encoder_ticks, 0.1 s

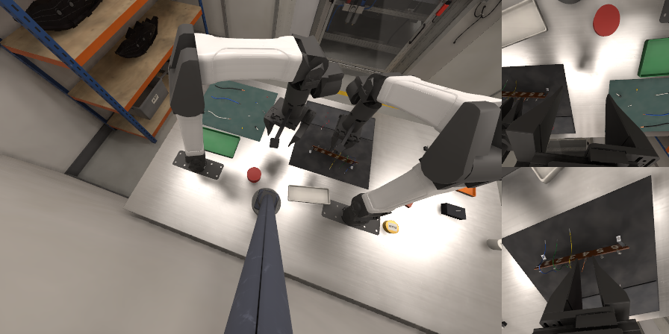R joints 23 7 113 66 87 31, 265 -181 58, -10 1 -99, 15 99 -1, 24. L joints 58 14 85 80 90 43, 196 25 136, 1 -1 -100, 25 97 -1, 75. Camera -107 18 617, 34 12 -93, 33 -94 0
2307,2127,3328,2797,3042,2404,24,2709,2202,3018,2961,3075,2541,75

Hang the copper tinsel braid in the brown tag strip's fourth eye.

2321,2099,3353,2792,3045,2419,24,2709,2202,3018,2961,3075,2541,75
